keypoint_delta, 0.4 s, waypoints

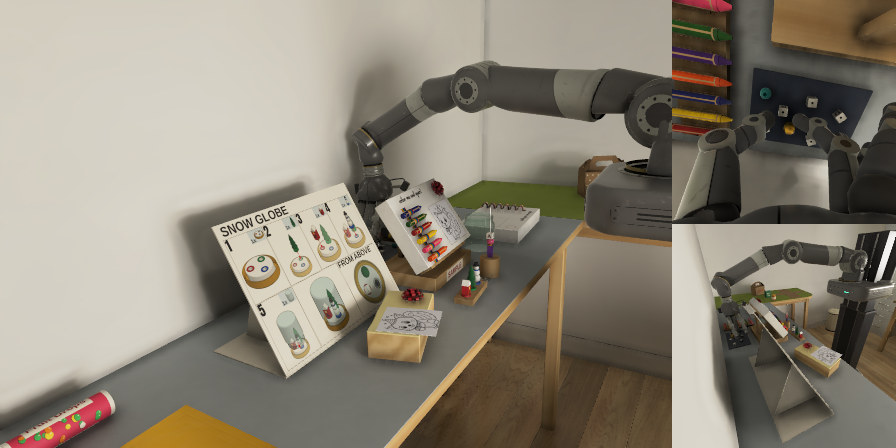R 108 459 1506, 8 100 -4, -47 0 -88, 23, tips 0 -24 176, 30 125 157, 0 22 178, -30 123 159. Camera 518, -2 27 96, 100 6 0

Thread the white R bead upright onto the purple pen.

R500528500502500504498500496t500500500i500500500m500500500r500502498
